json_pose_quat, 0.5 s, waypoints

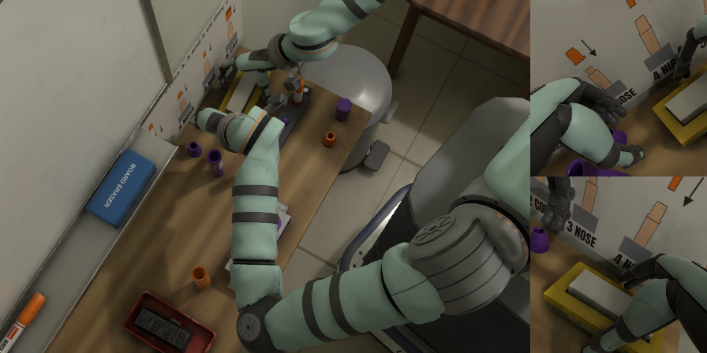R 538 132 33, -12 36 -93, 94 33 0, 80, tips 12 -6 104, 17 87 105, 3 86 105. L 509 229 73, 5 -16 -99, -95 -30 0, 37, tips 13 -14 104, 18 -64 106, 3 -64 105. Base. Camera 136 515 1234, 21 -23 -95, -74 -67 0
{"right": {"position": [0.538, 0.132, 0.033], "rotation": [0.156, -0.566, -0.802, -0.112], "gripper": 0.080, "thumb": [0.012, -0.006, 0.104], "index": [0.017, 0.087, 0.105], "middle": [0.003, 0.086, 0.105]}, "left": {"position": [0.509, 0.229, 0.073], "rotation": [0.051, 0.804, -0.589, 0.068], "gripper": 0.037, "thumb": [0.013, -0.014, 0.104], "index": [0.018, -0.064, 0.106], "middle": [0.003, -0.064, 0.105]}, "base": [0.000, 0.000, 0.000]}

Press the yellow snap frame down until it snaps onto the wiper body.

{"right": {"position": [0.538, 0.132, 0.045], "gripper": 0.079, "thumb": [0.013, -0.007, 0.105], "index": [0.017, 0.085, 0.105]}, "left": {"index": [0.018, -0.064, 0.105]}}
